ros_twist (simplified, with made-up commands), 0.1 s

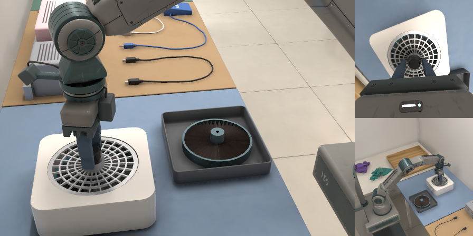R 640 -28 900, 1 -1 -100, -23 -97 0, 44. Camera 582 591 1392, -12 -81 -57, -99 15 0

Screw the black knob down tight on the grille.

twist: {linear: {x: 0.004, y: 0.005, z: -0.005}, angular: {x: -0.01, y: 0.00, z: 0.05}}
gripper: {position: 0.004}
